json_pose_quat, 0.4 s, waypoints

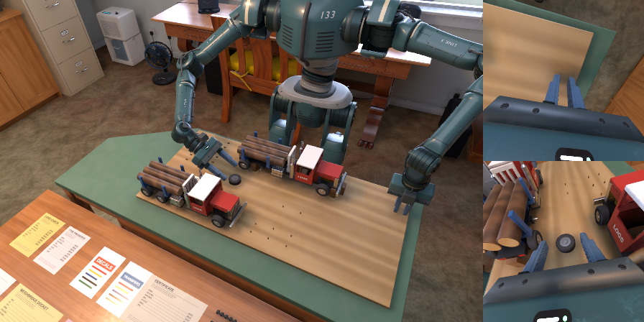R 488 -117 58, -1 85 -53, 100 2 0, 63. L 373 434 24, 0 0 -100, -1 100 0, 16. Base. Camera 1116 342 845, -61 -39 -69, -49 87 -6
{"right": {"position": [0.488, -0.117, 0.058], "rotation": [0.345, -0.612, -0.624, -0.342], "gripper": 0.063}, "left": {"position": [0.373, 0.434, 0.024], "rotation": [0.000, -0.005, 1.000, 0.000], "gripper": 0.016}, "base": [0.000, 0.000, 0.000]}

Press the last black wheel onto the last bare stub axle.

{"right": {"position": [0.492, -0.112, 0.055], "rotation": [0.345, -0.613, -0.624, -0.340]}, "left": {"position": [0.373, 0.433, 0.011], "rotation": [0.000, -0.006, 1.000, 0.001]}}
